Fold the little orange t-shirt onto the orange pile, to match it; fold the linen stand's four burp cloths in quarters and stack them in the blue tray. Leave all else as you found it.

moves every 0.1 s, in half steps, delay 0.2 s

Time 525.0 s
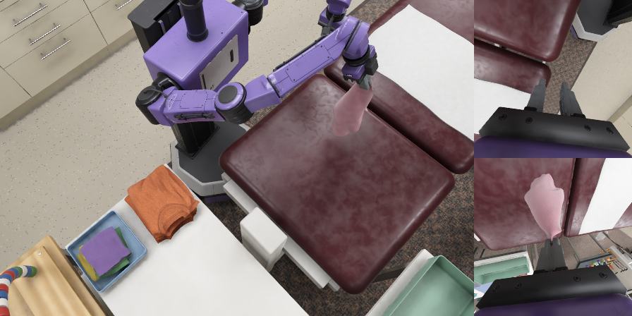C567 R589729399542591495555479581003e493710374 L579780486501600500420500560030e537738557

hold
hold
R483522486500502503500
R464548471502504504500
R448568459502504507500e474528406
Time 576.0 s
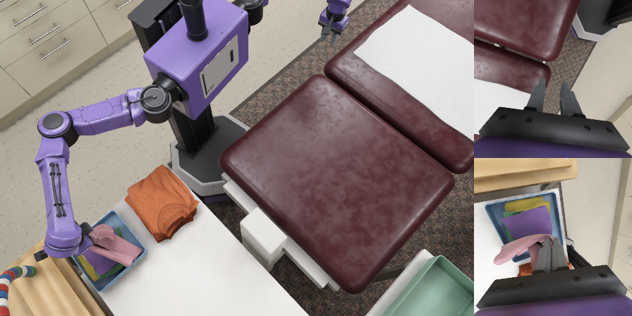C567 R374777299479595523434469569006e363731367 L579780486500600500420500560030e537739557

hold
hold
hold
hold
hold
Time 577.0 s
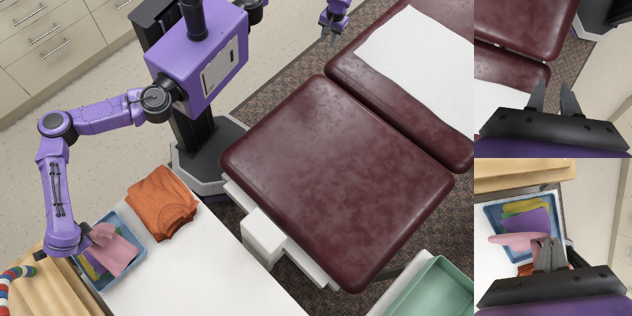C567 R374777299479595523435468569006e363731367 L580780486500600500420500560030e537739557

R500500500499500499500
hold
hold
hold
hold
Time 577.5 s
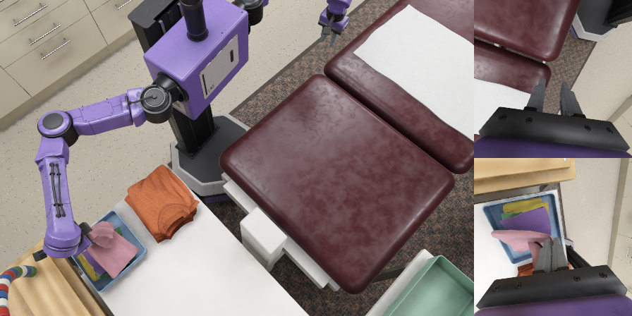C567 R374777299479595523435469569006e363731367 L580780486500600500420500560030e537739557

hold
hold
hold
hold
hold
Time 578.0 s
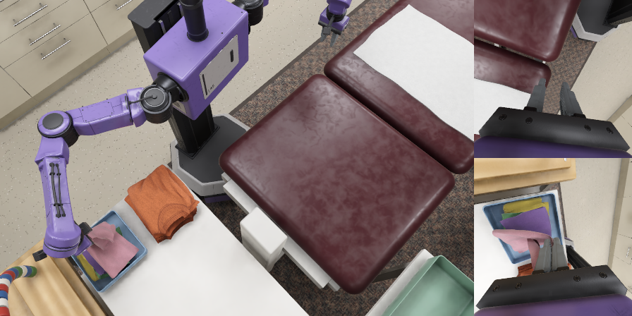C567 R374777299479595523435469569006e363731367 L580780486500600500420500560030e537739557

hold
hold
hold
hold
hold
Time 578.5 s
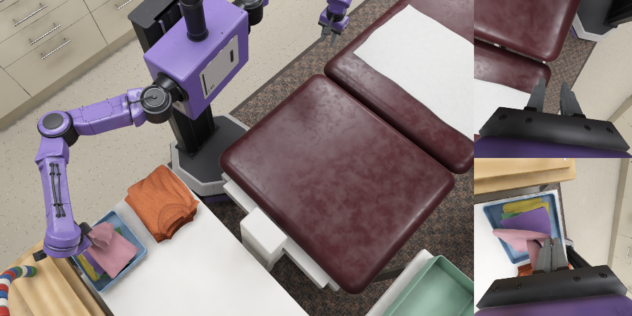C567 R374777299479595523435469569006e363731367 L580780486500600500420500560030e537739557

hold
hold
hold
hold
hold
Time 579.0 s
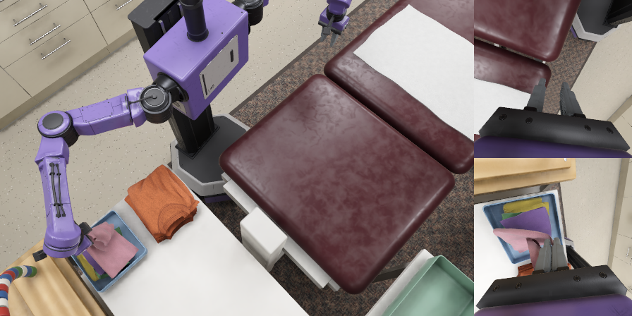C567 R374777299479595523435469569006e363731367 L580780486500600500420500560030e537739557

hold
hold
hold
hold
R511478491496500496500
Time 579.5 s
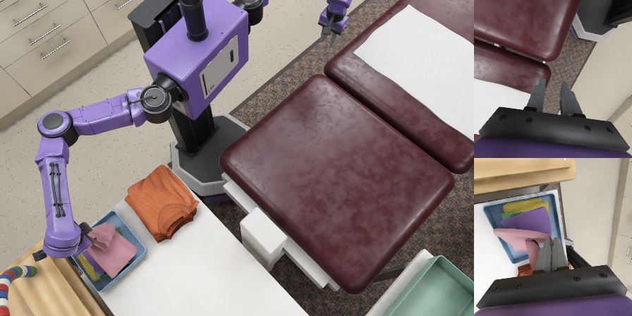C567 R374777299479595523435469569006e363731367 L580780486500600500420500560030e537739557

R522456483493500493500e508470491
R532438475490500490500
R536434474488500489500
R539434474488500489500
R535438475488500489500
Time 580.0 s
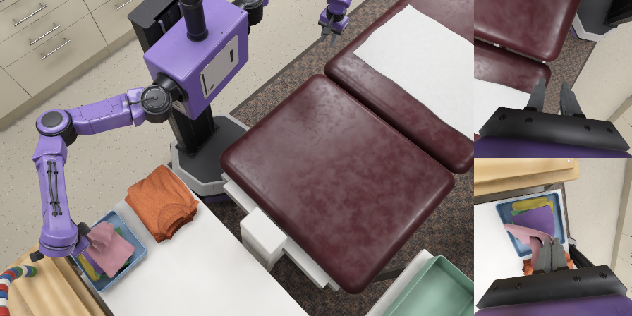C567 R378768295483597518433476571006e364726366 L580780486500600500420500560030e537739557

R522458483
R511478491
hold
hold
hold
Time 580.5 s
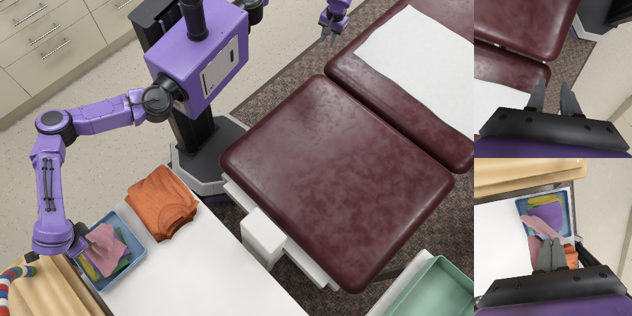C567 R383760292488598513432482572006e366723364 L580780486500600500420500560030e537739557

hold
hold
hold
hold
hold
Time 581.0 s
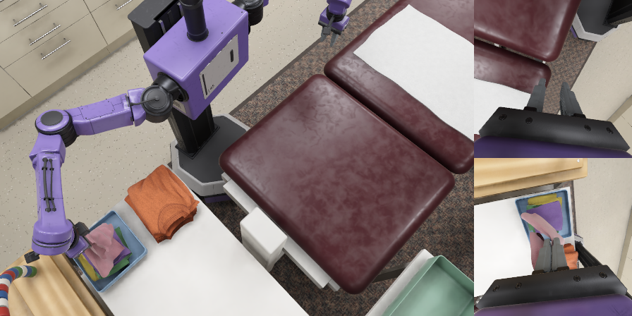C567 R383760292488598513432482572006e366723364 L580780486500600500420500560030e537739557

hold
hold
hold
hold
hold
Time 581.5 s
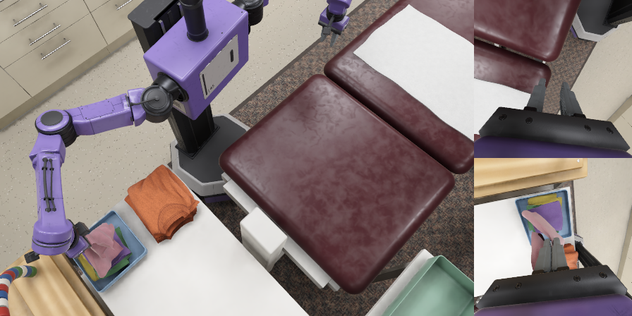C567 R383760292488598513432482572006e366723364 L580780486500600500420500560030e537739557

hold
hold
hold
hold
hold
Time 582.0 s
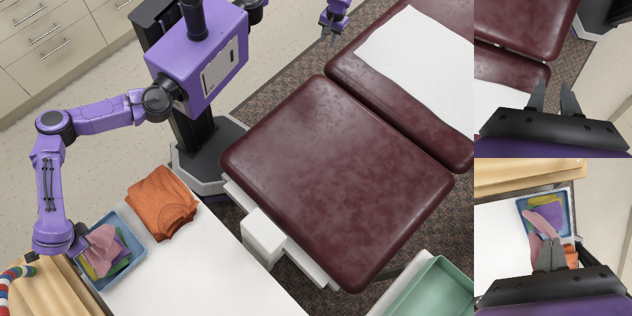C567 R383760292488598513432482572006e366723364 L580780486500600500420500560030e537739557

hold
hold
hold
hold
hold
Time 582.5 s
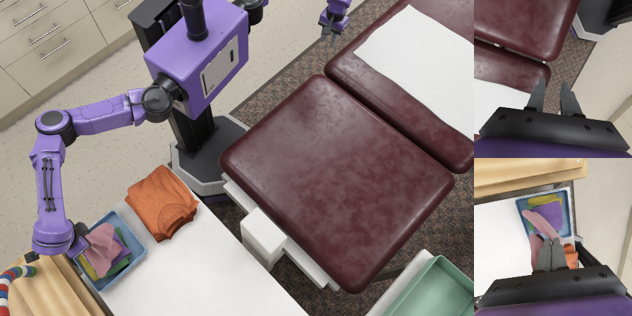C567 R383760292488598513432482572006e366723364 L580780486500600500420500560030e537739557

hold
hold
hold
hold
hold
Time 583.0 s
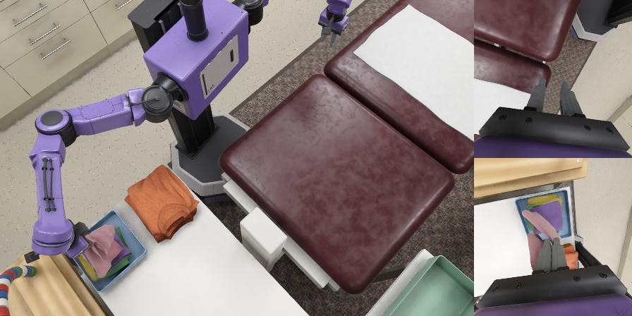C567 R383760292488598513432482572006e366723364 L580780486500600500420500560030e537739557

hold
hold
hold
R530484495494500494500
R559468490490500490500
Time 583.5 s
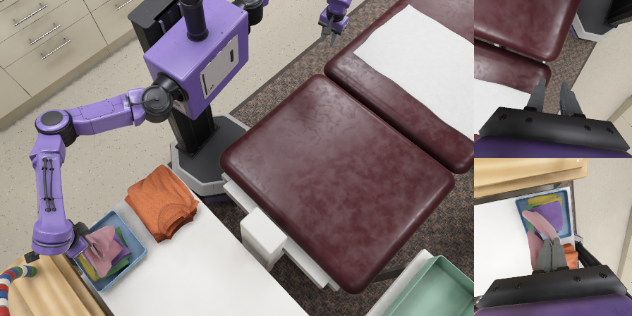C567 R383760292488598513432482572006e366723364 L580780486500600500420500560030e537739557

R583454485487500488500
R590452484487500488500
R590450484486500486500
R590454487486500486500
R595466499484500488500
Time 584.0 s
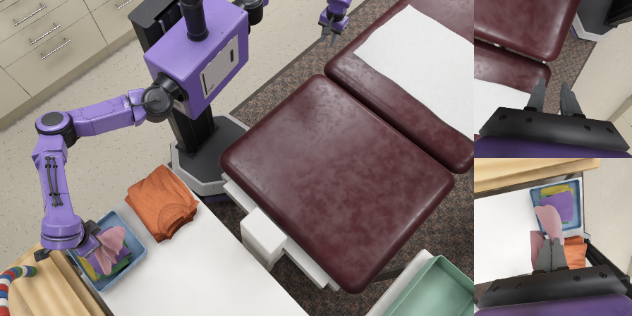C567 R398751289495600504432494573006e368721360 L580780486500600500420500560030e537739557

R598480513484500490500
R602490523486500492500
R602492526486500492500
R604494527486500492500
R602494526486500492500
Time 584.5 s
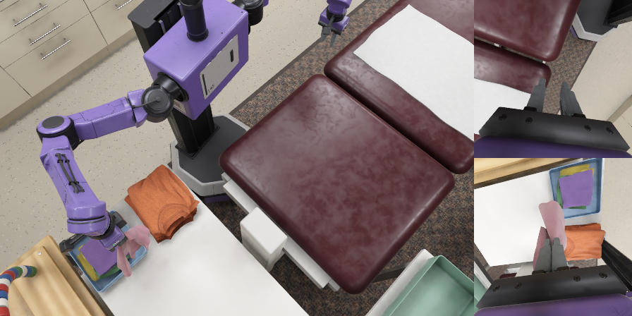C567 R419746291502600493431506573006e370722357 L580780486500600500420500560030e537739557

R604496527486500492500
R604494527486500492500e522522460
R604494527486500492500e530534448
R602494529486500492500e540546438
R597498543e545544438
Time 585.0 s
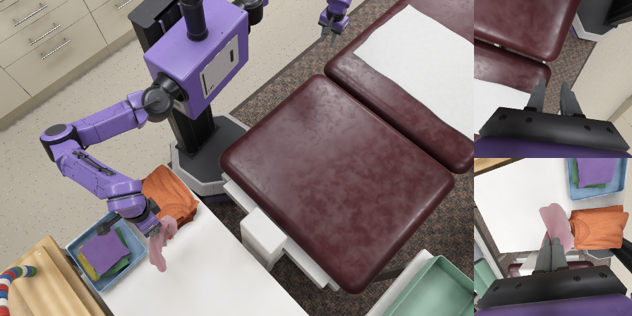C567 R441745297507598482432518571006e374725350 L580780486500600500420500560030e537739557

R592502560497500494500e547542442
R588504573501500496500e551540444
R585504579503498494500e558534445
R585504579e567528445
R585504579504498496500e571518449
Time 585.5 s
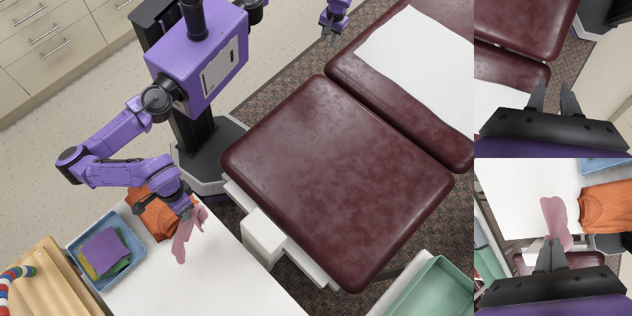C567 R461745309511597479433523570006e384734337 L580780486500600500420500560030e537739557

R587504577
R587506580504500496500
R587504580503500494500
R587504580503500494500e577480471
R585504579e577464477
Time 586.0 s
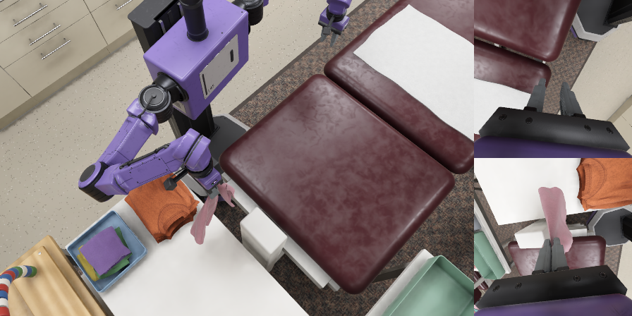C567 R480747326514597481433524570006e401737327 L580780486500600500420500560030e537739557

R584504577503500497500
R584516572507500501500
R582528565511498505500
R582538559516498510500
R580540558516500512500e605504495
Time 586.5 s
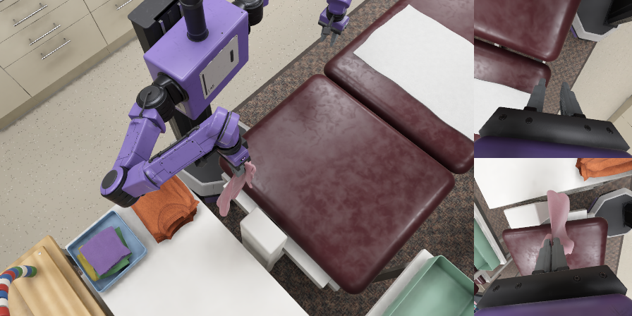C567 R498749342514598484433521571006e420731322 L580780486500600500420500560030e537739557

R582540556516500512500
R582540559516500512500
R582542559516500512500
R578538555514500511500
R555528538511500508500
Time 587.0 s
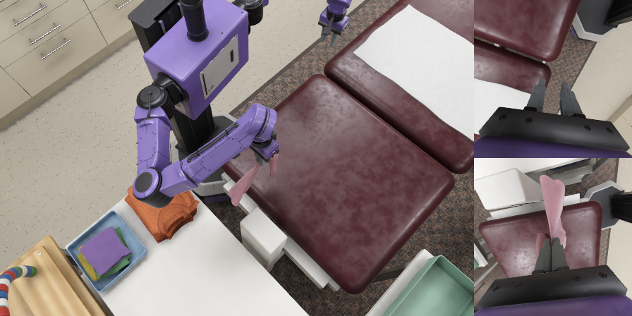C567 R516758354503600495431506573006e442731322 L580780486500600500420500560030e537739557

hold
hold
hold
hold
R501500499
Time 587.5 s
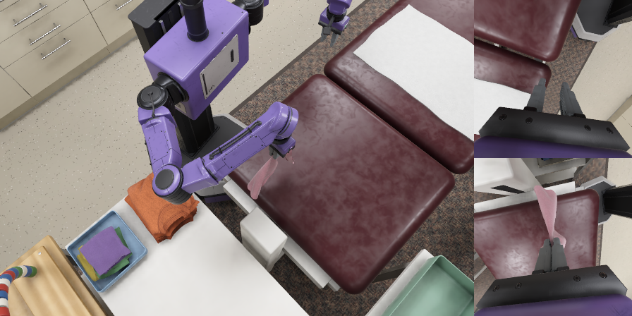C567 R522761359500600500431500573006e450732324 L580780486500600500420500560030e537739557

hold
hold
hold
hold
hold
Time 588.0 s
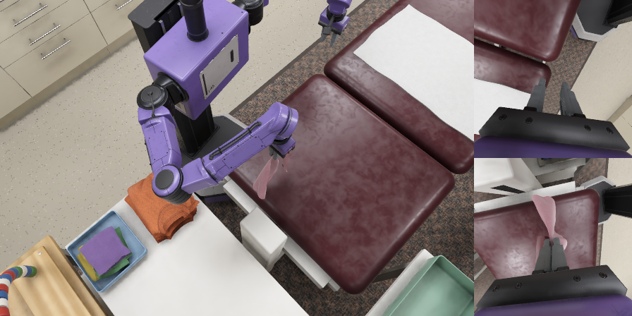C567 R523761359500600500431500573006e450732324 L580780486500600500420500560030e537739557

hold
hold
hold
hold
hold
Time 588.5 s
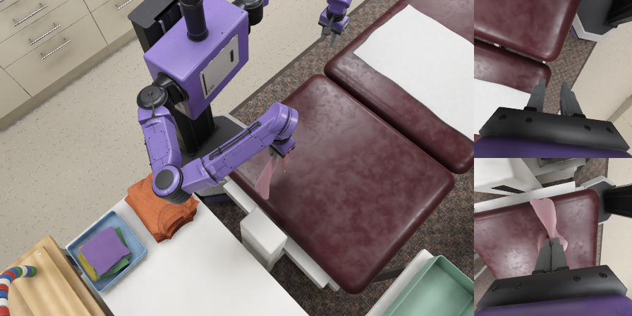C567 R523761359500600500431500573006e450732324 L580780486500600500420500560030e537739557

hold
hold
hold
hold
hold
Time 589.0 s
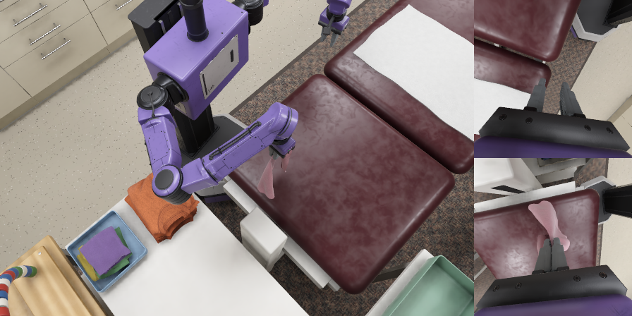C567 R523761359500600500431500573006e450732324 L580780486500600500420500560030e537739557

hold
hold
hold
hold
hold
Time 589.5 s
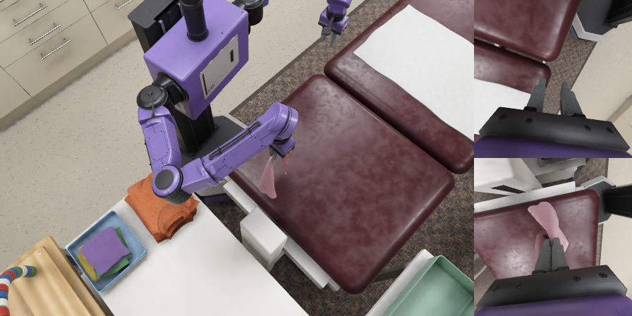C567 R523761359500600500431500573006e450732324 L580780486500600500420500560030e537739557

hold
hold
hold
hold
hold
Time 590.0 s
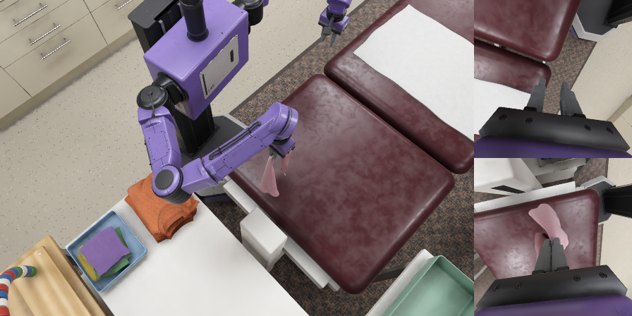C567 R523761359500600500431500573006e450732324 L580780486500600500420500560030e537739557

hold
hold
hold
hold
hold
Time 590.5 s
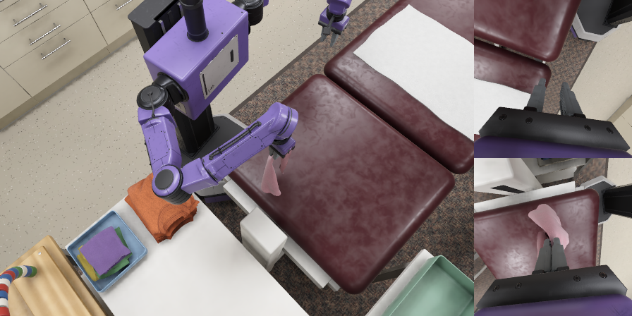C567 R523761359500600500431500573006e450732324 L580780486500600500420500560030e537739557

hold
hold
hold
hold
hold
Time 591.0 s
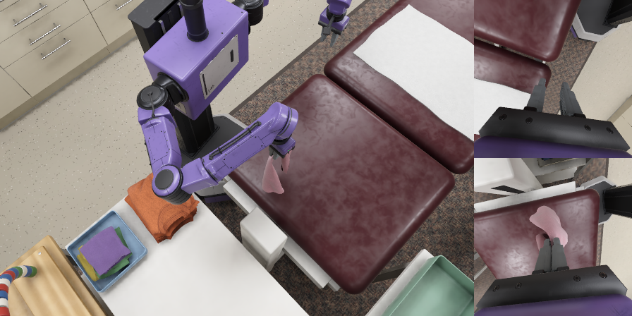C567 R523761359500600500431500573006e450732324 L580780486500600500420500560030e537739557

hold
hold
hold
hold
hold
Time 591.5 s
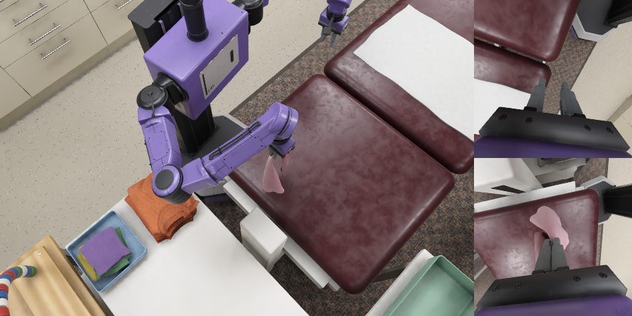C567 R523761359500600500431500573006e450732324 L580780486500600500420500560030e537739557

hold
hold
hold
hold
hold
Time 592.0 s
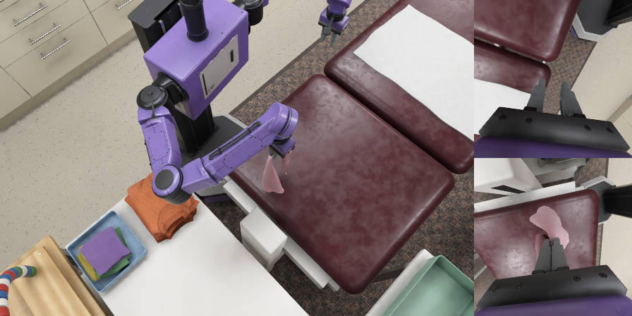C567 R523761359500600500431500573006e450732324 L580780486500600500420500560030e537739557

hold
hold
hold
hold
hold
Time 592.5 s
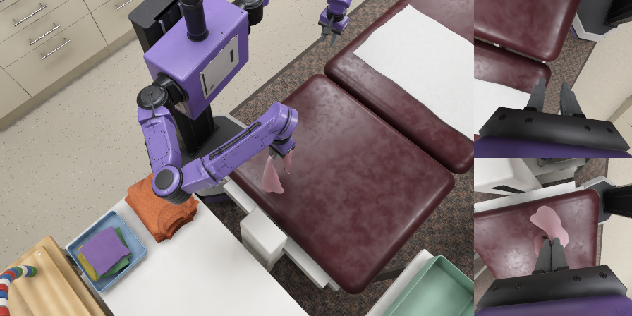C567 R523761359500600500431500573006e450732324 L580780486500600500420500560030e537739557

hold
hold
hold
hold
hold
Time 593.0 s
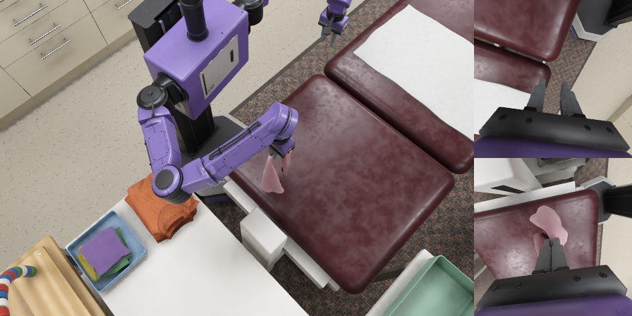C567 R523761359500600500431500573006e450732324 L580780486500600500420500560030e537739557

hold
hold
hold
hold
R509518505503506506500e514514503
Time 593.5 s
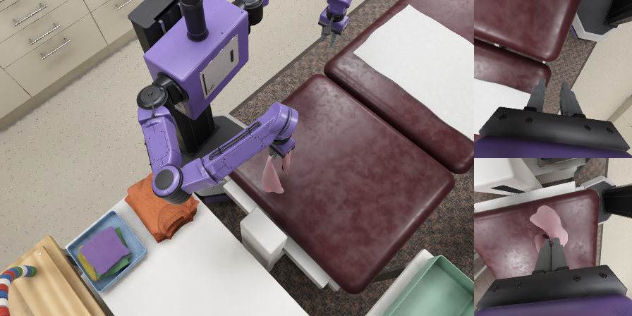C567 R523761359500600500431500573006e450732324 L580780486500600500420500560030e537739557

R516538510506510508500
R523554514509514514500
R529558514509514514500
R536558512507510513500
R544556512506504508500
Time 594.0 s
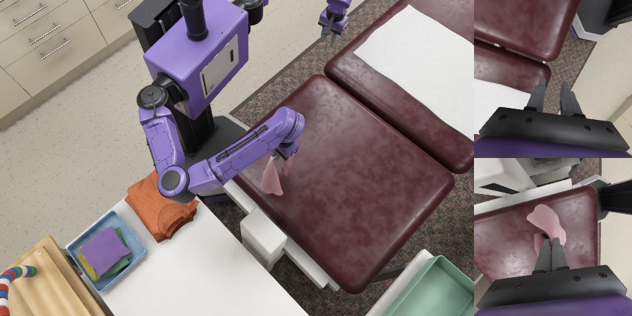C567 R526769360493600505437492577006e455735325 L580780486500600500420500560030e537739557

R550554509504500507500e547534520
R553554509503500506500e549536524
R553554509503500506500e549538527
R553552509503500506500e550538531
R550550512502498504500
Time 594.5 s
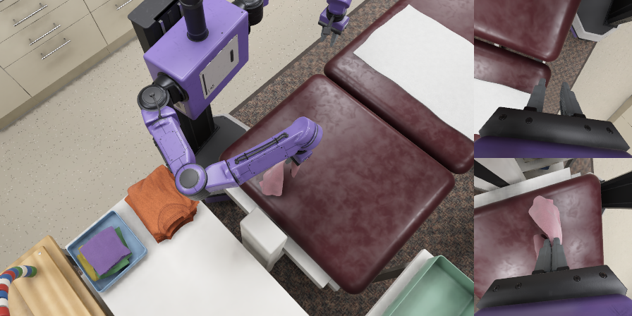C567 R536780362487599509439485578006e466742330 L580780486500600500420500560030e537739557

R548550516501498501500
R546548519501496501500
R546548522501496501500
R546546522501496501500
R546546522503496500500
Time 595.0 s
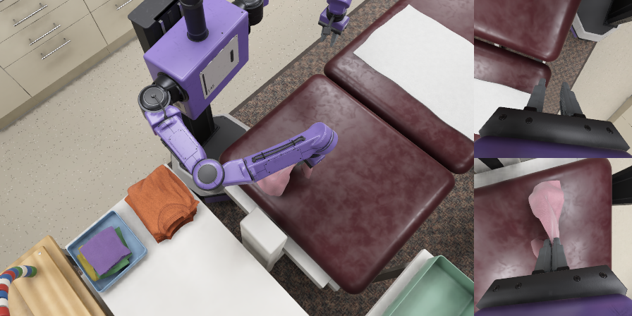C567 R547791366483598510438482576006e476748337 L580780486500600500420500560030e537739557

R544546520503494500500e536532543
R544548520
R544546523501496499500
R543544525503496497500
R542542526
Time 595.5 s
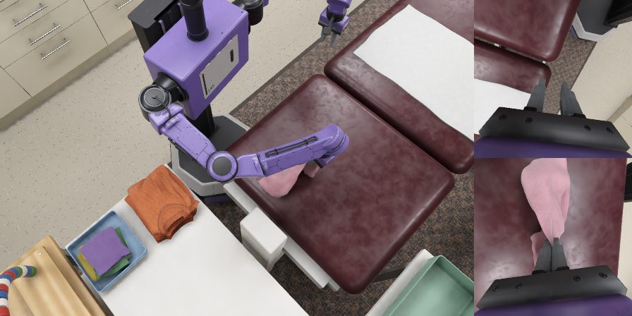C567 R556801370482598511436479574006e484754347 L580780486500600500420500560030e537739557

R542542526504496496500
R542542526503496494500e529520550
R540540525503496494500e527518550
R529530519
hold
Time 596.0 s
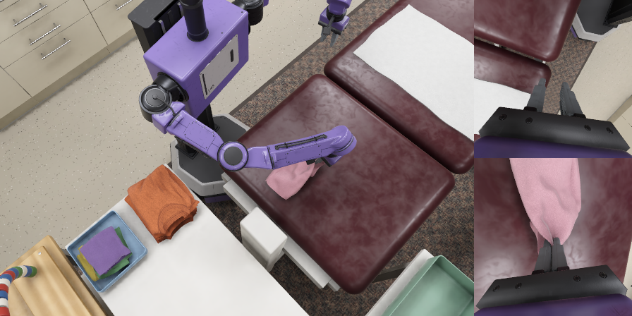C567 R565811376483598513434479572006e491758358 L580780486500600500420500560030e537739557

hold
R501500499501500499500
hold
hold
hold
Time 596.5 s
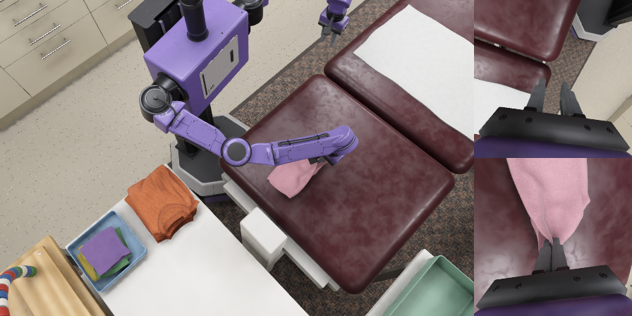C567 R567813377484598514433479571006e492758360 L580780486500600500420500560030e537739557

hold
hold
hold
hold
hold
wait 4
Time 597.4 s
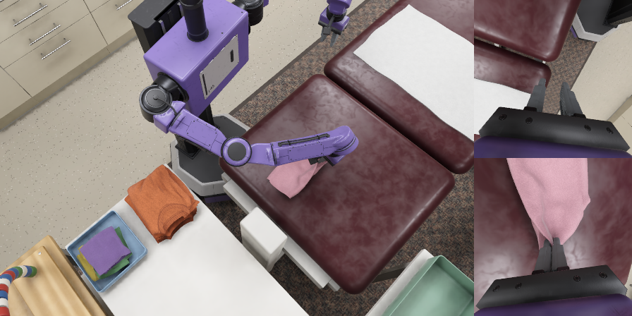C567 R567812377484598514433479571006e492758360 L580780486500600500420500560030e537739557

hold
R500512500
R500524500500500500510
R500524500500500500505
R500514500500500500506
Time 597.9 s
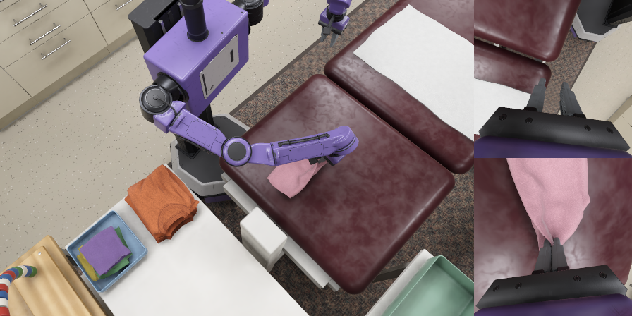C567 R567813377484598514433479571009e492759361 L580780486500600500420500560030e537739557

R501504499
hold
hold
R500498497499500499503
R504492490494502494500
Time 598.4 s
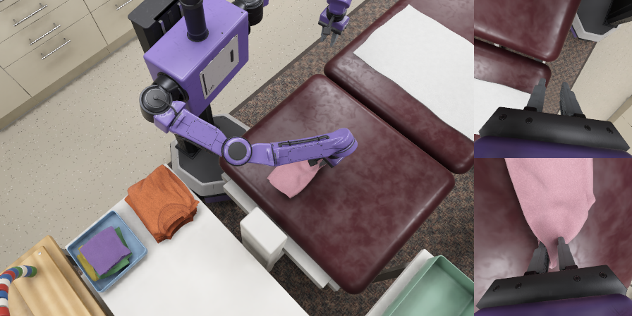C567 R567816377484598514433479571022e493759361 L580780486500600500420500560030e537739557

R508486483490504490503
R512482476488506486500
R511480474488508486500
R498476473488518489500e479500467
R482472475490528493504
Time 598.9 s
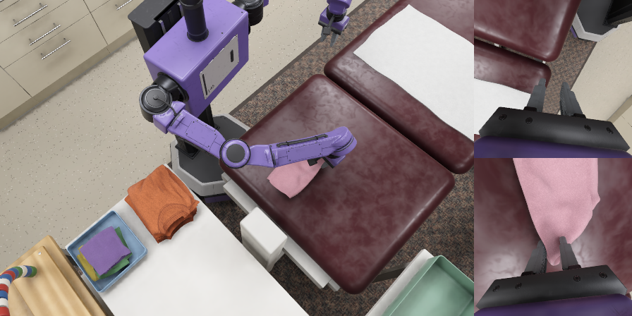C567 R569813373491599508434488574028e491758357 L580780486500600500420500560030e537739557

R468472475491536495500
R463472475493540496500
R461472477496540496500
R463470475496540496504e462488453
R461470477494542497500e464484457
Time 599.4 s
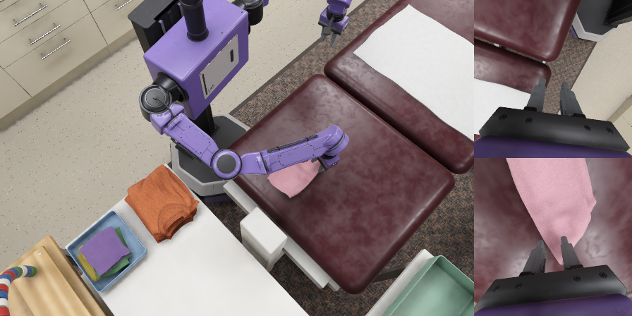C567 R564807368498600503454497589032e483757347 L580780486500600500420500560030e537739557

R463472475494542497500e465486461
R461482477497542500500
R461492480500542500500
R459498483500544500500
R460502484500544500500e465494472
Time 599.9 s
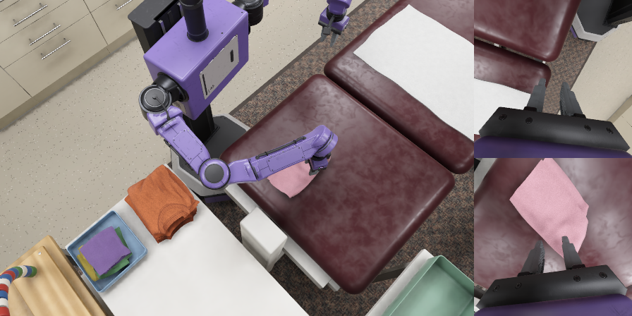C567 R555803363500600500483500599036e475754338 L580780486500600500420500560030e537739557

R460500484500544500500e468494475
R460502484501542501503e467496477
R460502484501544501500e467492477
R460502484501544501500e463488475
R460502484500544500500e466490478
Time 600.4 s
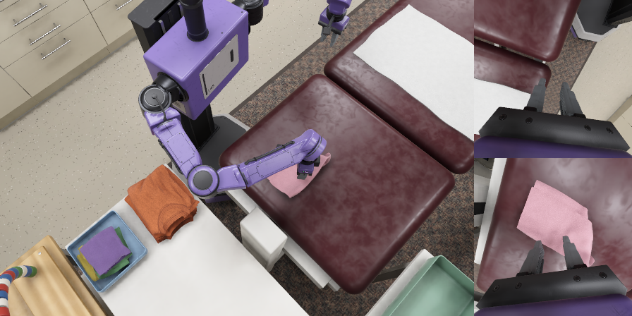C567 R547803360500600500516500599039e467753332 L580780486500600500420500560030e537739557

R460502484500542500500e463492478
R460502484500542500500e461494480
R460502484501544501500e463490481
R459500483501544501500e460490481
R459502483501544501500e463492484
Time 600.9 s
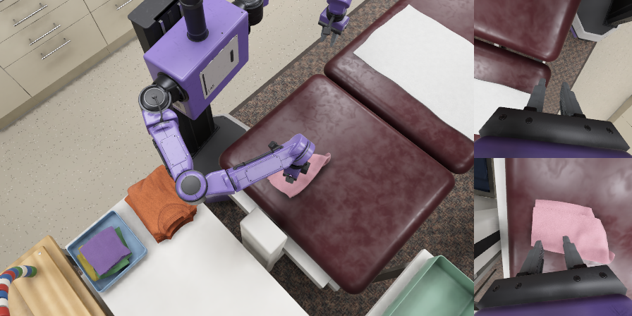C567 R538803356501600500547500588039e459751328 L580780486500600500420500560030e537739557

R460502484500544500500
R463502484500542500500
R474500489499528501500
hold
R496500499501504501500
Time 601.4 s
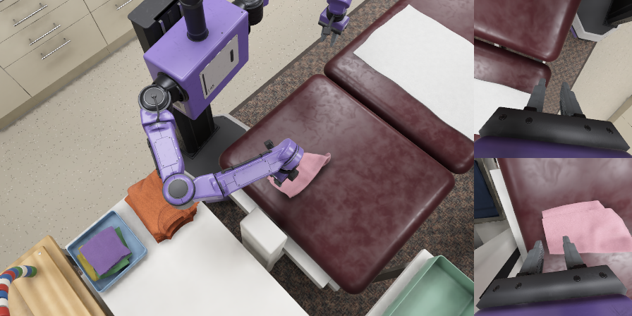C567 R530804353501600500571500570039e451748324 L580780486500600500420500560030e537739557

hold
hold
hold
R503526497
R507552496
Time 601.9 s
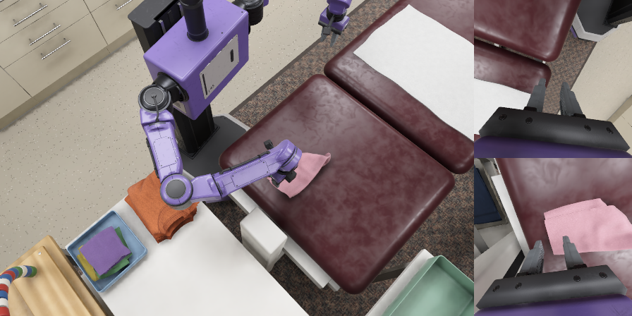C567 R530804353500600500573500569039e451748324 L580780486500600500420500560030e537739557

R507572496501500499500e500540506
R508572494e499542507
R504550496
hold
R500506500
